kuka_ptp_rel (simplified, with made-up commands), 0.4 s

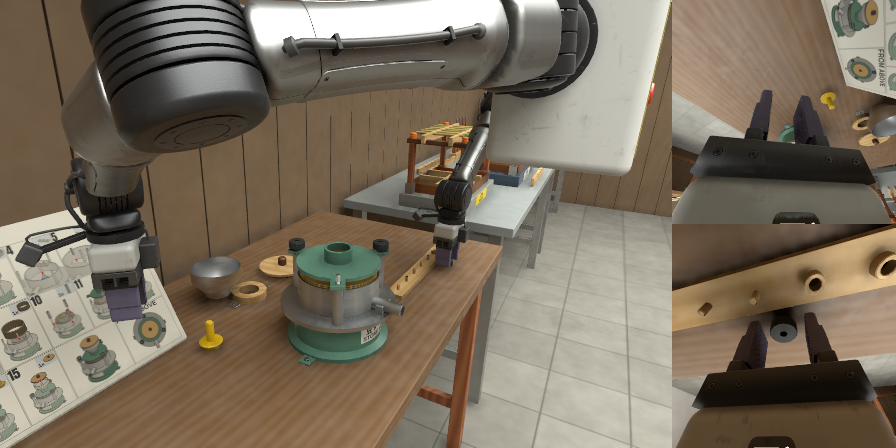R joints 60 57 -124 120 36 -54 -92, 261 -286 24, 1 0 -100, -2 -100 0, 48. L joints 83 71 -109 95 85 -64 71, 465 484 189, 0 0 -100, 73 -69 0, 30. Torso joints 435. Base. Camera -71 789 505, 50 -79 -34, -84 -54 1

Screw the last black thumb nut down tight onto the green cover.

R: PTP_REL {A1 -0.58, A2 -0.52, A3 0.01, A4 -0.99, A5 -0.28, A6 0.58, A7 0.13}
R: GRIP(0.0)
